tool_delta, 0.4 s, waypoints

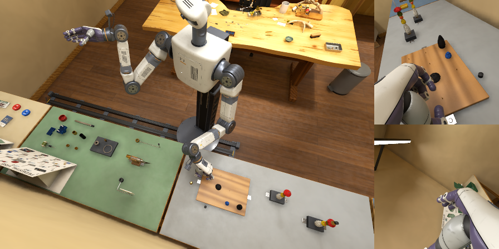R -552 563 792, -59 -11 -80, -80 -2 60, 96, tips 15 -12 123, 21 106 124, 4 106 125, -13 107 122, -28 104 102. L 71 1112 261, -11 93 -36, -95 1 30, 16, tips 17 -25 106, 17 -69 108, 6 -43 75, -10 -41 66, -22 -39 60. Base. Camera 1186, -2 87 49, 100 2 0

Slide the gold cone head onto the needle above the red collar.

R500500500500500500500 L508581535496500509500t500500499i500500500m500499500r500500500l501500499 B500500500
